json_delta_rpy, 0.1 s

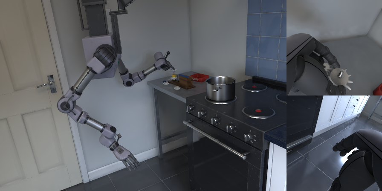R 116 -285 597, 31 9 -95, 66 -74 15, 96, tips 15 -12 123, 26 105 124, 5 106 125, -16 106 122, -40 102 103. L 513 504 977, 71 10 -70, 25 -96 12, 17, tips 14 -24 124, 22 -69 126, 5 -44 68, -11 -40 60, -27 -38 55. Camera 246 -1554 1476, -1 94 -33, 99 -3 -10

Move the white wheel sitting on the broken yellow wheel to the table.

{"left": {"position": {"x": -0.2, "y": -0.2, "z": 15.0}, "grip": 0.02}}
